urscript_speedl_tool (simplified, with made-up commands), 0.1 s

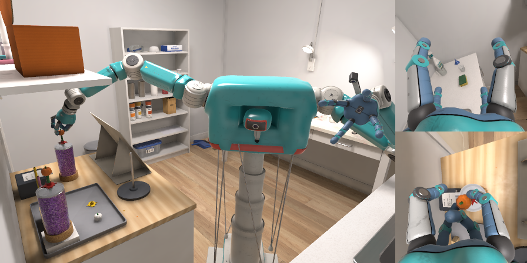R -645 422 1151, -53 83 16, 80 55 -23, 11, tips 0 -41 123, 23 0 126, 0 -17 79, -14 0 127. L 375 185 614, -71 7 -70, -67 -34 66, 126, tips 0 73 123, 73 0 123, 0 -73 123, -73 0 123. Base. Camera 674, 0 34 94, 100 -1 0

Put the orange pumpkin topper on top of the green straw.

right: speedl(in_tool([-0.010, 0.003, 0.007, 0.00, 0.00, 0.00]), a=5)
right: rq_move(233)
right: set_thumb([0.000, 0.000, 0.000])
right: set_index([0.000, 0.000, 0.000])
right: set_middle([0.000, 0.000, 0.000])
right: set_ring([0.000, 0.000, 0.000])
left: speedl(in_tool([0.000, 0.000, 0.000, 0.00, 0.00, 0.00]), a=5)
left: rq_move(0)
left: set_thumb([0.000, 0.000, 0.000])
left: set_index([0.000, 0.000, 0.000])
left: set_middle([0.000, 0.000, 0.000])
left: set_ring([0.000, 0.000, 0.000])
set_base([0.000, 0.000, 0.00])
